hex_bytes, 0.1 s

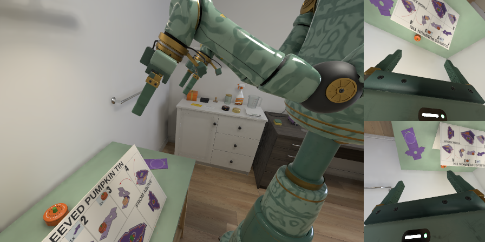R 21 169 690, -49 87 -7, 13 0 -99, 110. L -84 130 375, -47 88 -3, 5 -1 -100, 110. Base. Camera 657, 3 43 90, 100 -7 0

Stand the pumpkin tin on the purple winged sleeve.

8008008008008008000008008008008008008000007D6752855
